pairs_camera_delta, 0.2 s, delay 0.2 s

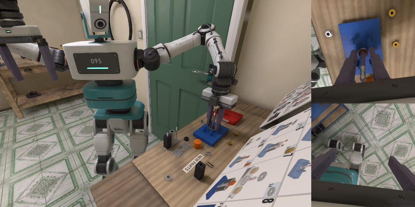R -442 -97 520, 3 88 48, -100 0 6, 128. L 264 101 650, 3 88 48, 65 35 -68, 30. Camera 1309, -2 -88 -48

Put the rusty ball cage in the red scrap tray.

L: position x=+0 y=+0 z=+0 rotation rx=-0.1 ry=+0.0 rz=+0.0 grip=-30
